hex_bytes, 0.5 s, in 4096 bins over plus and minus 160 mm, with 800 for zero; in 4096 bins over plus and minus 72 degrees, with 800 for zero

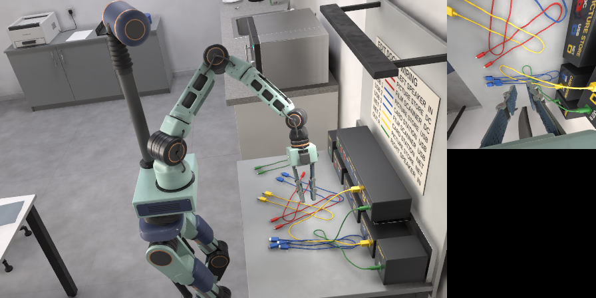R 168 1000 1139, 5 93 -38, 99 0 13, 27. Base. Camera 1160, -8 55 83, 99 13 0

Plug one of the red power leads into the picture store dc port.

9205AC96998F80ABC8CE1800800800
